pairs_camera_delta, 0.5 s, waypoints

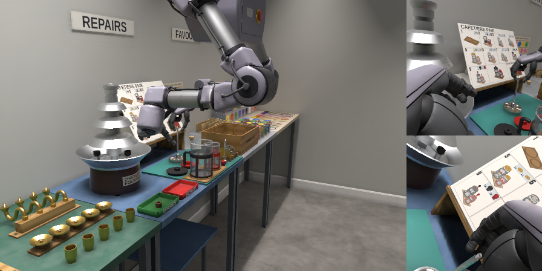R -122 -33 1615, -15 96 24, -96 -9 -27, 23, tips 15 28 124, 22 66 125, 5 66 126, -11 40 65, -27 38 59. L -142 2 1173, 37 52 77, 68 41 -60, 96, tips 15 11 123, 26 -103 125, 5 -104 125, -16 -104 122, -40 -101 104. Base. Camera 513, 1 -97 -23

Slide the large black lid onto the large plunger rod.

R: position x=+0 y=-32 z=-7 thumb thumb_x=-1 thumb_y=-1 thumb_z=+0 index index_x=+0 index_y=-1 index_z=+0 middle middle_x=+0 middle_y=+0 middle_z=+0 ring ring_x=+0 ring_y=+0 ring_z=+0 little little_x=+0 little_y=+0 little_z=+0 | L: rotation rx=-0.5 ry=+0.0 rz=+0.0 thumb thumb_x=+0 thumb_y=+0 thumb_z=+1 index index_x=+0 index_y=-2 index_z=+0 middle middle_x=+0 middle_y=+0 middle_z=+0 ring ring_x=+0 ring_y=+0 ring_z=+0 little little_x=+0 little_y=+0 little_z=+0 | base forward=+0 left=+0 turn_left=+0.0
